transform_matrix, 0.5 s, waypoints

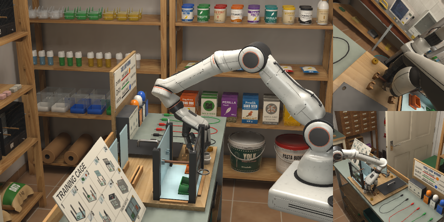R 572 -8 54, -3 8 -100, -93 -37 0, 7, tips 21 50 177, 34 79 179, 9 79 179, -14 57 94, -31 55 84. Base. Camera -323 1701 889, 49 -81 -32, -86 -52 -1
matrix: 0.369 -0.929 -0.032 0.572 -0.925 -0.371 0.082 -0.008 -0.088 -0.001 -0.996 0.054; gripper: 0.007; thumb: 0.021 0.050 0.177; index: 0.034 0.079 0.179; middle: 0.009 0.079 0.179; ring: -0.014 0.057 0.094; little: -0.031 0.055 0.084
base: 0.000 0.000 0.000

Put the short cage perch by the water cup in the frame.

matrix: 0.385 -0.922 -0.035 0.573 -0.919 -0.386 0.082 -0.008 -0.089 0.001 -0.996 0.085; gripper: 0.000; thumb: 0.026 0.092 0.159; index: 0.029 0.057 0.170; middle: 0.008 0.060 0.169; ring: -0.015 0.057 0.087; little: -0.029 0.057 0.078
